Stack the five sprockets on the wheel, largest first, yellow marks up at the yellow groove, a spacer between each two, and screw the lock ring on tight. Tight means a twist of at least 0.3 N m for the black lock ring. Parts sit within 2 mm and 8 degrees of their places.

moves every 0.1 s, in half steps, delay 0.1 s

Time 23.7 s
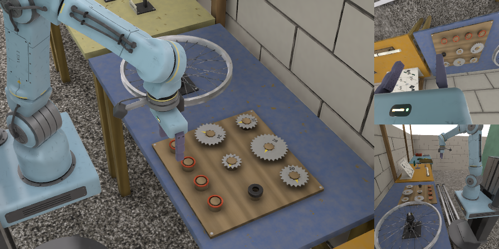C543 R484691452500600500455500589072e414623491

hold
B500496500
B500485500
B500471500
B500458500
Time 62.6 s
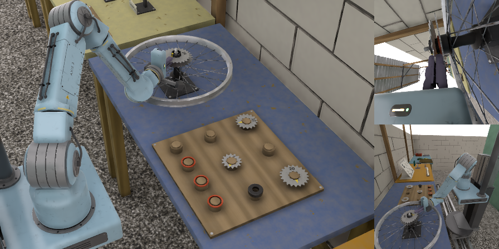C543 R484749611549506587499600494001e418677554

R500498500500500500540
R500498500500500500540
R498500499501500498540
R498500499501500498536
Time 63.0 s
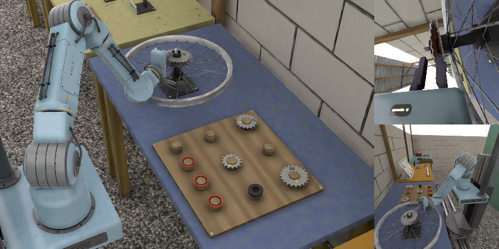C543 R484749611549506587499600494026e418677554

hold
hold
R501500498
R497500495
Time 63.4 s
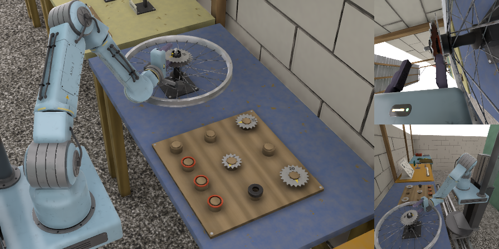C543 R484749611549506587500600494055e418677554

R495498488
R489492478499500502500
R488486468497500503500
R491480456490498506500
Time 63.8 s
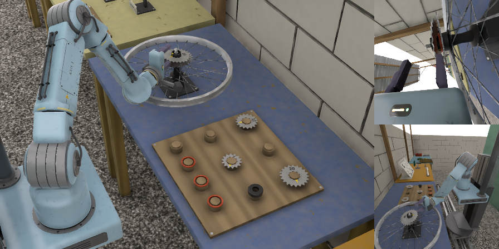C543 R482748607549507587499600493055e417675553

R496476445483496508500
R503478435476496512500
R510484426471494515500e513432452
R513492423469494516500
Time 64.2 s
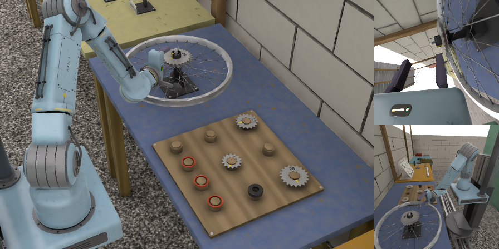C543 R482744595546522586492597479055e418663546

R513498421468494518500
R514502419466494518500
R516504419467494516500
R514508419465492515500
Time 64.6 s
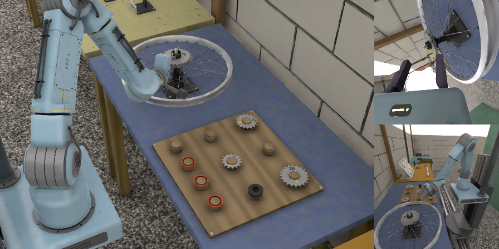C543 R485743577538548579481588456055e423650534

R514510417465492515500e521464454
R514510417465494513500
R514512419465494513500
R514516419465492513500
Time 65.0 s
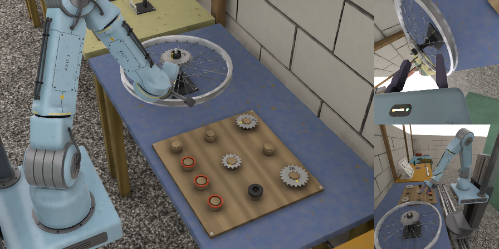C543 R488746559528570565475571434055e428642524

R512518416465492515500
R512520418465494513500e523494483
R514522419465494513500e519502499
R512528418463492513500e518510509
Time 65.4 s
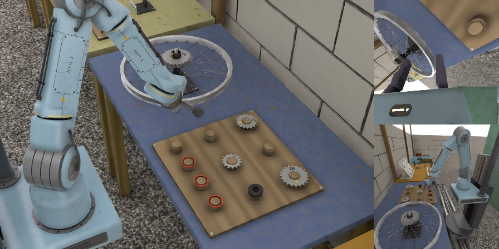C543 R491750540517587546472549418055e434639518

R512530418464492511500e520518518
R511534420464492511500e521528531
R512536425466494511500e522538539
R511542428466494510500
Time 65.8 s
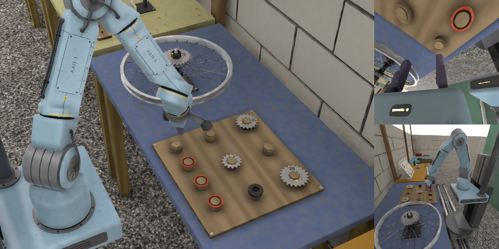C543 R494756523507597522473523406055e438642521

R510544432469494508500
R508542446478496506500
R505538460484498506500
R502528476
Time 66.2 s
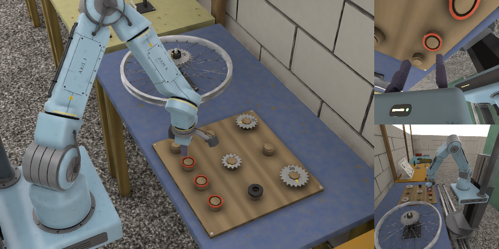C543 R496765510501600503476503403055e445652530

R501516488
R502506494
hold
hold
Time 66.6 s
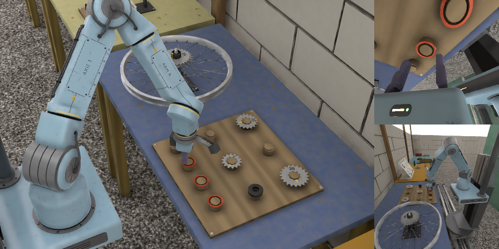C543 R496768507500600500476500403055e448655531

hold
R500508500498498499500
R500518500
R500530500
R500534500
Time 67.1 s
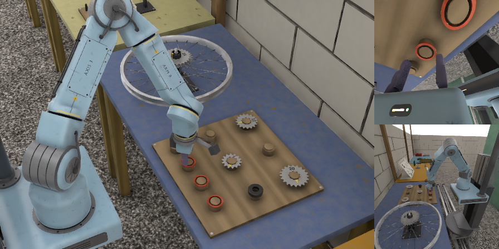C543 R496771507500600499477499403055e449657532

R500526500
R500516500
R500506500
hold
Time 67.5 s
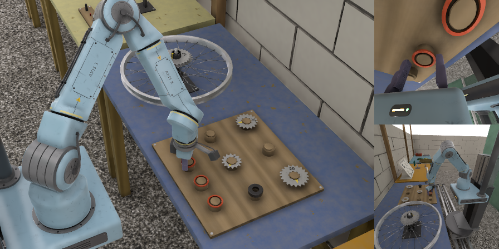C543 R496776507500600499477499403055e453661534

hold
R500500500500500500460
R500500500500500500460
R500500500500500500460
R500500500500500500460
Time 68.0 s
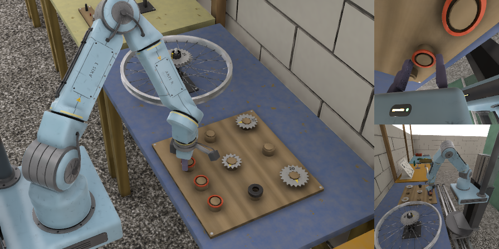C543 R496776507500600499477500403045e453661534

R500500500500500500490
R500500500500500500490
R500500500500500500490
R500498500
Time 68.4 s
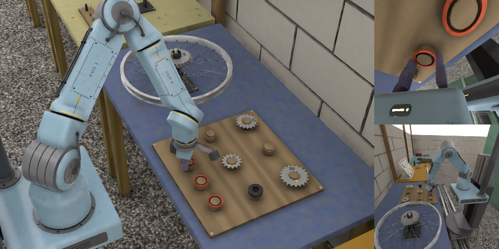C543 R496776507500600500477500403042e453661534

R499490504
R500478508
R499462518500496500500
R499444533500490500500e449472498
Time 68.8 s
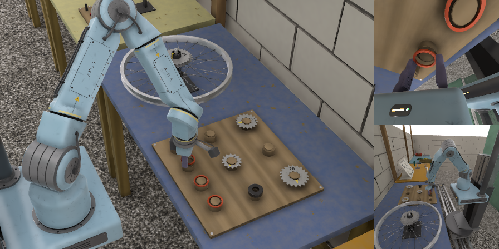C543 R496773509500600500477500403042e451659533

R498436553500484500500
R497434572500480500500
R495438586500478500500
R495444594500476500500
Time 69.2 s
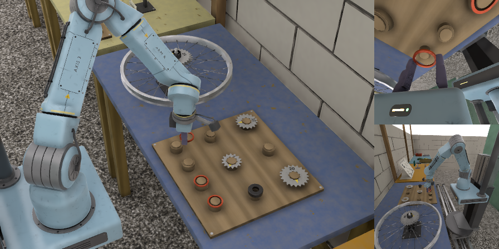C543 R496759521500600500489500401042e438652533

R496452598500476500500
R495458602500478500500
R494460604500478500500
R494464604499478502500
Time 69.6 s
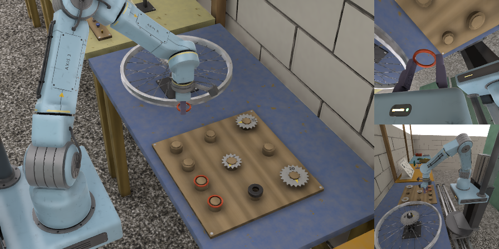C543 R495748543501600500507500400042e428651534

R494468604501478502500
R496472605502478501500e492522523
R494472606502478501500
R493476608500476500500
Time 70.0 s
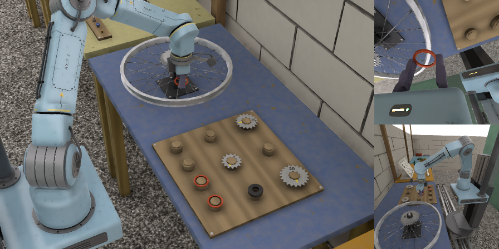C543 R494741567500600500524500403042e425654538

R496478607500478500500
R495482609502478501500
R496486607502478501500
R496492607502478501500
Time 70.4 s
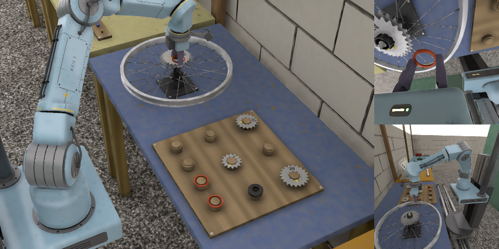C543 R492736593500600500542500409042e430664545

R497500601502482501500
R498508584500488500500
R498514560501492498500
R498520537
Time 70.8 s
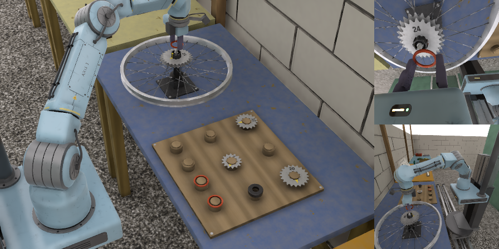C543 R492737610500600499551499414042e436675550

R499518518
R500514506
R499506502
hold
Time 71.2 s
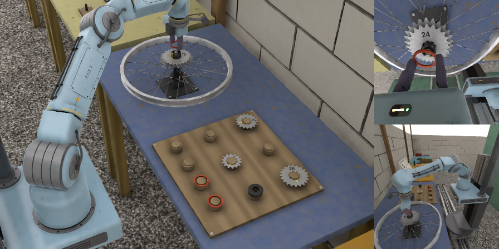C543 R492740614500600500552500414042e439680552

hold
hold
R499506498
R499512496
R497518495
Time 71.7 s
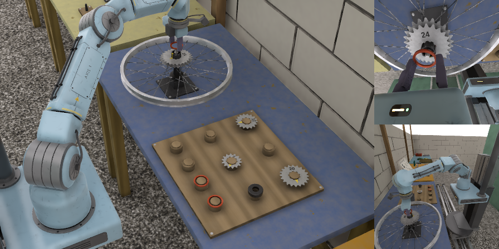C543 R491741614500600500552500415042e438680552

R497526495
R499530498
R501530498
R500526500
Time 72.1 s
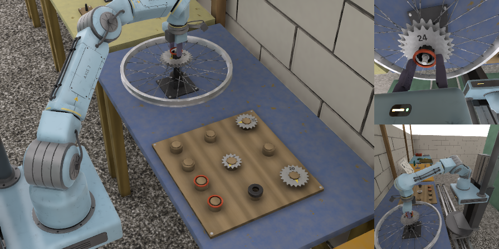C543 R491747613500600500552500415042e437681553

R500524500
R500516500
R498510499
hold
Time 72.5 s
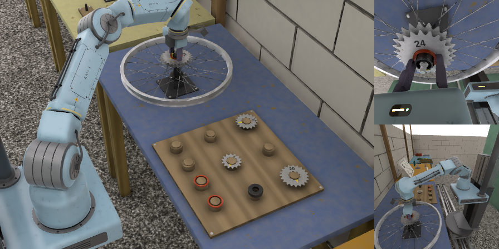C543 R491751613501600500552500415042e436683554

hold
R500506500498500499510
R500506500500500500509
hold
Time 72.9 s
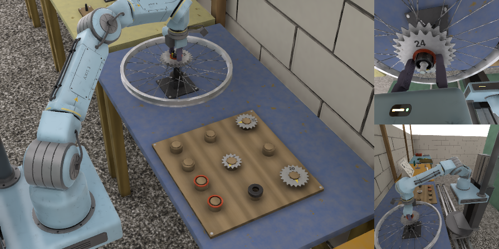C543 R491751613501600500552500414052e436683554

hold
R500502500
R501492498
R504478493
R509462484503500503500
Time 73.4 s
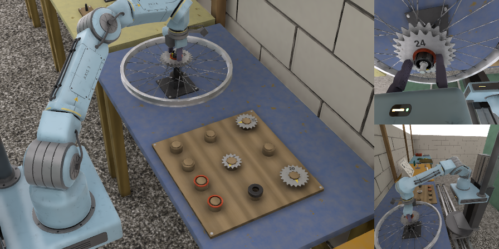C543 R491750613501600500552500414051e436682554

R520460466509500506500
R531464446514500508500
R540476430518500511500
R547486418521500514500
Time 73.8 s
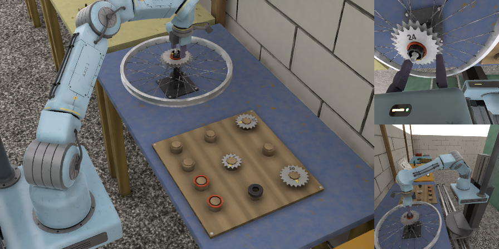C543 R496742604496600508552509415051e439670547

R551496412523500515500
R551500410525502515500
R549502410523502515500
R549506412524502513500
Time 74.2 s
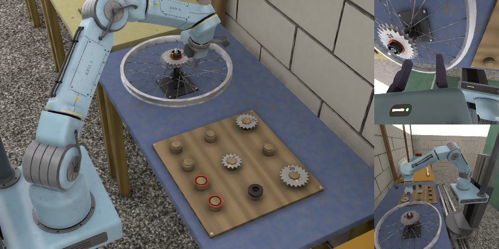C543 R506741587486596523550527417051e446662538

R551508412524506513500
R554508409525510513500
R553510411525514513500e562494448
R553512413524518513500
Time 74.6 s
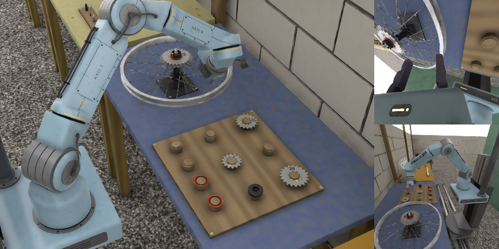C543 R516743567479589541543546422051e459657526

R552514415524522511500
R555514413525526509500
R555514411525528509500
R555516413523526508500
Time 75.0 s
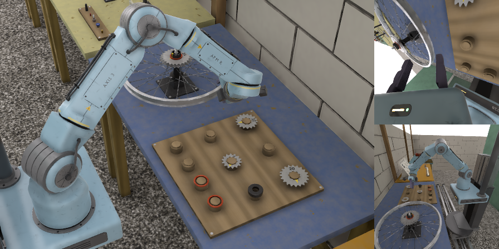C543 R528746548481577560526563427051e473657514

R555520411519526505500
R558522410515528504500e552522448
R558522410512528503500e546524452
R558526410506528502500
